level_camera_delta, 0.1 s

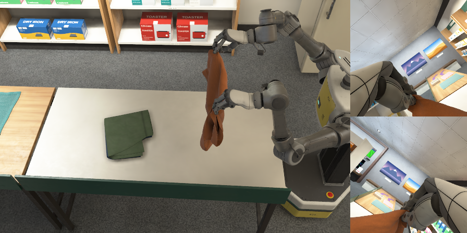R 142 1091 1209, -67 74 4, -74 -67 5, 0, tips 17 41 134, 27 55 136, 6 54 136, -11 51 131. L 119 1082 870, -67 74 4, 74 67 -5, 0, tips 17 -42 134, 26 -55 136, 6 -54 136, -11 -52 132. Base. Camera 1693, -3 79 61, 100 4 0

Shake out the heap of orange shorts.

R500500500t506544475i491472485m499484491r500500500 L500500500t506455474i491528485m499516491r500500500 B500500500
